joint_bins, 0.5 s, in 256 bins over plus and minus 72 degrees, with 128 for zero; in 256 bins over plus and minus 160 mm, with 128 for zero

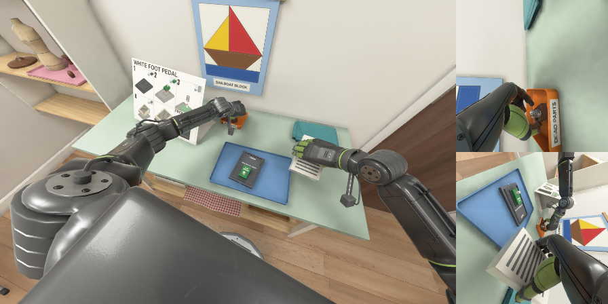R joints 43 40 -49 112 57 -58 -48, 505 -88 123, 59 -1 -81, -1 100 -1, 96, tips 15 -10 123, 20 102 125, 4 99 126, -13 99 123, -27 92 108. L joints 49 38 -54 74 32 -42 -17, 664 296 39, 41 44 -80, -74 67 -1, 21, tips 15 -21 124, 15 -73 125, 6 -43 74, -10 -40 66, -21 -39 60. Torso joints 431. Base. Head 28 54. Camera 88 34 590, 52 27 -81, 46 -89 0

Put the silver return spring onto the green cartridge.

128 128 128 128 128 128 128 214 128 128 128 128 128 128 128 128 128 128 128 128 128 128 128 128 128 128 128 128 128 128 26 128 124 128 128 134 128 128 128 128 128 128 128 128 128 128 128 128 128 128 128 128
